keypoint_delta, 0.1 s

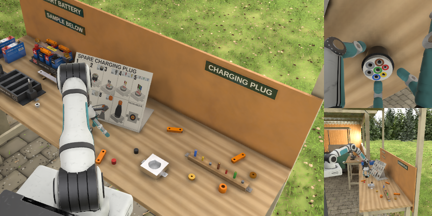R -298 1165 1194, 0 100 0, -67 0 -74, 75, tips 0 -46 147, 112 -37 130, 27 37 146, -27 37 146, -112 -37 130. Base. Camera 1207, 3 65 76, 100 -5 0

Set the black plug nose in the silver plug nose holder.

R500500500497499497503499503t500502500i501500499m499499500r501499500l499500499
